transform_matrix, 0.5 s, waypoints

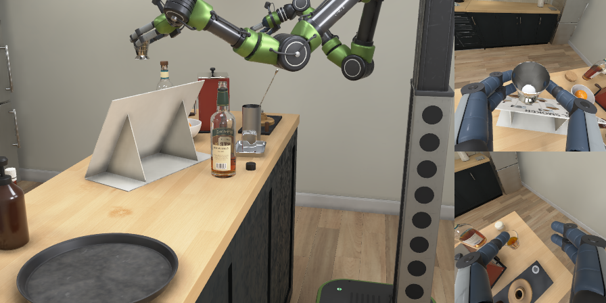R 569 -389 1290, 70 -47 -54, -56 -83 -1, 67, tips 0 -43 145, 12 42 146, -12 42 146. L 740 436 1336, 83 -27 -50, -30 -95 0, 44, tips 0 30 145, 12 -32 146, -12 -28 146. Base. Camera 89 1958 1491, 24 -93 -29, -97 -25 -1
right matrix: 0.442 -0.562 0.699 0.569 -0.307 -0.827 -0.470 -0.389 0.843 -0.007 -0.538 1.290; gripper: 0.067; thumb: 0.000 -0.043 0.145; index: 0.012 0.042 0.146; middle: -0.012 0.042 0.146
left matrix: 0.474 -0.305 0.826 0.740 -0.148 -0.952 -0.267 0.436 0.868 0.004 -0.496 1.336; gripper: 0.044; thumb: 0.000 0.030 0.145; index: 0.012 -0.032 0.146; middle: -0.012 -0.028 0.146
base: 0.000 0.000 0.000

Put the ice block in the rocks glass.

right matrix: 0.438 -0.568 0.697 0.569 -0.311 -0.823 -0.476 -0.390 0.844 -0.009 -0.537 1.290; gripper: 0.068
left matrix: 0.474 -0.304 0.826 0.741 -0.150 -0.953 -0.265 0.435 0.867 0.002 -0.498 1.336; gripper: 0.029; thumb: 0.000 0.020 0.143; index: 0.012 -0.023 0.145; middle: -0.012 -0.020 0.144
base: -0.027 0.039 0.149
